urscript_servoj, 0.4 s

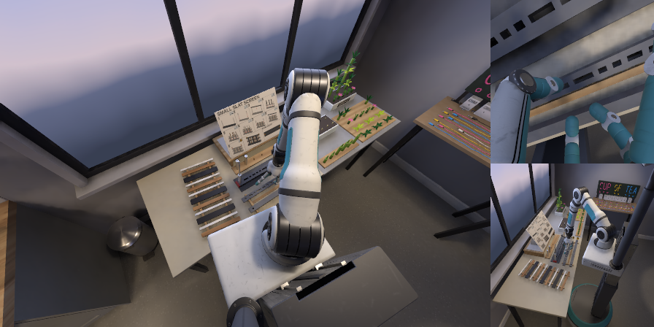R joints 31 54 116 0 11 130, 416 -211 80, -2 1 -100, -94 -33 1, 45, tips 0 -31 146, 112 -37 130, 18 24 146, -18 24 147, -109 -35 132. Torso joints 861. Base. Camera 7 156 1015, 50 -22 -83, -41 -91 0
servoj([0.5359, 0.9454, 2.0237, 0.0020, 0.1896, 2.2654])
rq_move(183)
set_thumb([0.000, -0.031, 0.146])
set_index([0.112, -0.037, 0.130])
set_middle([0.018, 0.024, 0.146])
set_ring([-0.018, 0.024, 0.147])
set_little([-0.109, -0.035, 0.132])
set_torso([0.861])
set_base([0.000, 0.000, 0.0000])

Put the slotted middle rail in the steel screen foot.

servoj([0.5348, 0.9847, 2.0155, -0.0297, 0.1384, 2.4665])
set_little([-0.113, -0.037, 0.129])
